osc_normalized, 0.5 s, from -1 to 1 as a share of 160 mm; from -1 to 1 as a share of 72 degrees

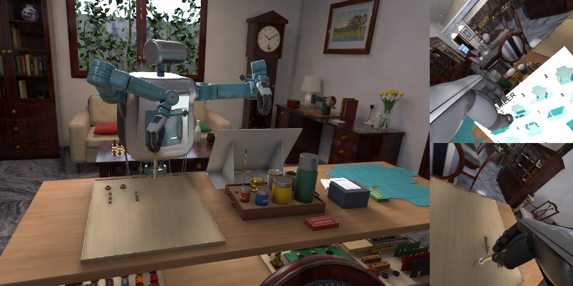R 439 -151 1008, 0 0 -100, 52 -85 0, 2, tips 14 35 124, 23 48 123, 6 56 126. L 470 361 1153, 0 0 -100, -98 17 0, 28, tips 15 -26 124, 23 -68 126, 7 -68 125. Base. Camera 1575 -548 1391, -83 49 -28, 50 87 6

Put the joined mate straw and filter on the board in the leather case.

[0.000, 0.000, 0.000, 0.000, 0.000, 0.000, 1.00, 0.009, 0.004, -0.003, 0.000, 0.000, 0.000, -0.003, -0.006, -0.002, 0.000, 0.000, 0.000, 0.000, 0.000, 0.000, 0.42, 0.000, 0.000, 0.000, 0.000, 0.000, 0.000, 0.000, 0.000, 0.000, 0.213, 0.576, 0.023]
